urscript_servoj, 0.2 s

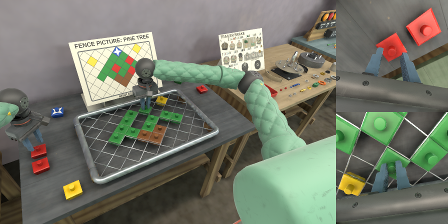R joints 91 49 -82 106 93 -98 69, 762 -233 69, 0 0 -100, 22 98 0, 16. L joints 111 42 -112 93 -75 82 -102, 847 241 63, -1 0 -100, -51 86 0, 36. Torso joints 472. Base. Camera 143 245 710, 53 -55 -65, -67 -73 7
servoj([1.5906, 0.8587, -1.4376, 1.8493, 1.6197, -1.7034, 1.2125]) # right
rq_move(217) # right
servoj([1.9380, 0.7323, -1.9564, 1.6213, -1.3090, 1.4254, -1.7866]) # left
rq_move(171) # left
set_torso([0.472])
set_base([0.000, 0.000, 0.0000])

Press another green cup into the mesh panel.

servoj([1.5714, 0.8616, -1.4440, 1.8548, 1.6014, -1.6848, 1.2104]) # right
rq_move(254) # right
servoj([1.9306, 0.7313, -1.9744, 1.6258, -1.3155, 1.4000, -1.7851]) # left
set_base([0.000, 0.000, -0.0002])
